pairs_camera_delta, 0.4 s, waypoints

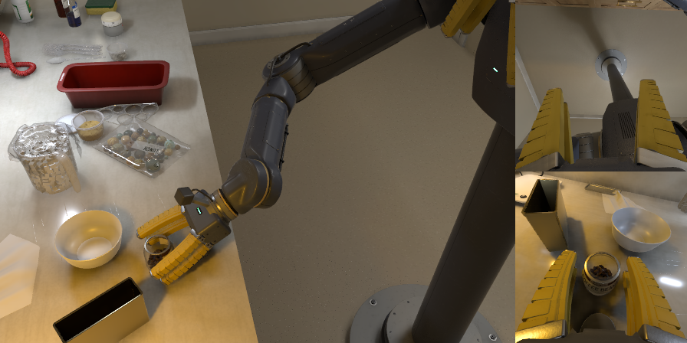R -199 160 939, -81 58 5, -40 -63 67, 79. L 313 -155 683, 0 73 69, -34 -65 68, 110. Camera 789, 0 -73 -69

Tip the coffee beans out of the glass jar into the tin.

R: position x=+0 y=+0 z=+0 grip=-33
